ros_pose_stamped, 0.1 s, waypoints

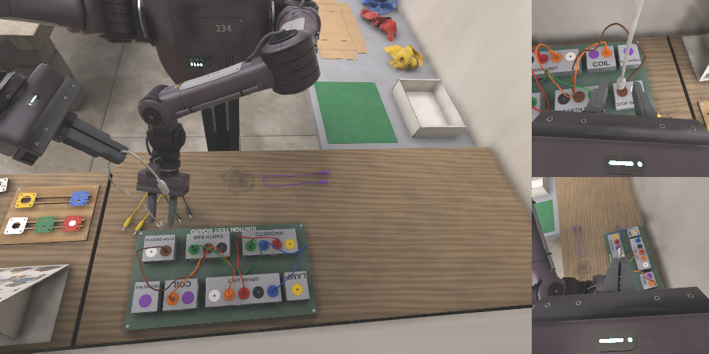R 528 -127 1381, 13 69 -71, 98 -18 0, 2. L 505 -141 1059, 71 -16 -69, -22 -98 0, 36. Base. Camera 769 37 1722, -49 12 -87, 9 99 9
right_pose: {position: {x: 0.5283, y: -0.1268, z: 1.3808}, orientation: {x: -0.711, y: -0.591, z: -0.293, w: 0.244}}
right_gripper: {position: 0.0017}
left_pose: {position: {x: 0.5055, y: -0.1408, z: 1.0589}, orientation: {x: 0.913, y: -0.103, z: 0.392, w: 0.042}}
left_gripper: {position: 0.0355}
base: {forward: 0.0000, left: 0.0000, turn_left: 0.000}

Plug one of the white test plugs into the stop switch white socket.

right_pose: {position: {x: 0.5275, y: -0.1267, z: 1.3813}, orientation: {x: -0.711, y: -0.591, z: -0.293, w: 0.244}}
right_gripper: {position: 0.0000}
left_pose: {position: {x: 0.5127, y: -0.1431, z: 1.0589}, orientation: {x: 0.913, y: -0.101, z: 0.394, w: 0.045}}
base: {forward: -0.0004, left: -0.0001, turn_left: 0.000}
